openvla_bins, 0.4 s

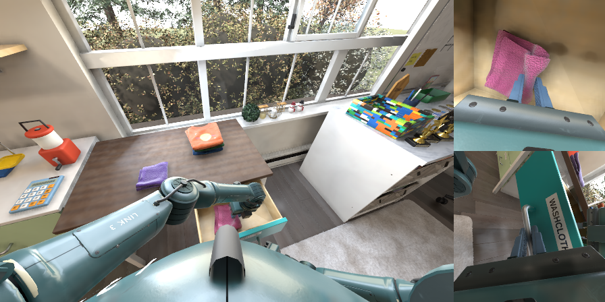R 86 392 599, -78 2 63, -17 -97 -18, 12. L 43 293 693, -29 67 68, 92 1 38, 22. Base. Head 0 43. Camera 1378, 0 -73 -68

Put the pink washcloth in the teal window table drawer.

128 128 128 128 128 128 0 134 126 129 131 133 122 104 128 128 128 128 128
